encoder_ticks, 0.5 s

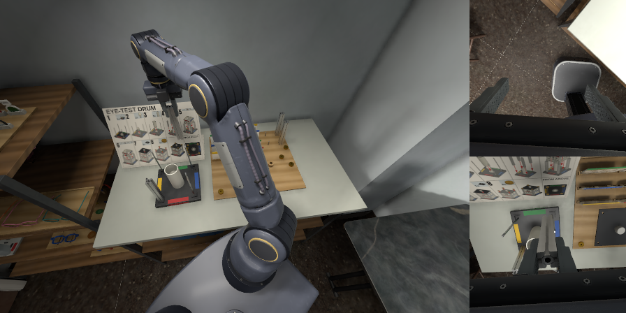R joints -18 40 -25 54 -4 89 30, 579 -235 1182, 0 0 -100, -53 -85 0, 22. L joints 5 9 -1 90 -20 79 -2, 423 331 1173, 0 0 -100, 0 -100 0, 110. Torso joints 595. Base. Head -42 52. Camera 29 -50 1601, 45 -41 -79, -67 -74 0
1842,2500,1765,2659,1998,3060,2395,22,2100,2155,2034,3075,1819,2946,2024,110,595,0,0,2048,1568,2639

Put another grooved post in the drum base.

1774,2635,1794,2459,2022,3161,2507,13,2100,2154,2034,3075,1819,2946,2024,110,595,0,0,2048,1568,2639
